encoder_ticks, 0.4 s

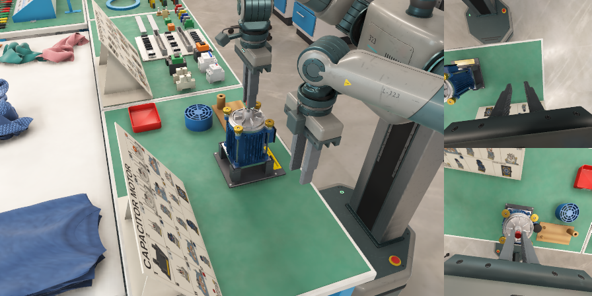R joints 120 15 -102 99 118 -83 78, 539 2 1064, -1 -1 -100, 0 -100 1, 17. L joints 123 51 -107 110 112 -92 58, 539 295 1069, 1 0 -100, -3 100 0, 34. Torso joints 635. Base. Camera 878 769 1621, -24 -71 -66, -95 32 0
3410,2222,883,3171,3390,1105,2939,17,3453,2631,832,3299,3322,1000,2708,34,635,0,0,2048

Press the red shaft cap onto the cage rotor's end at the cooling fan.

3404,2219,881,3173,3382,1113,2944,0,3453,2632,832,3299,3322,1000,2708,34,636,0,0,2048
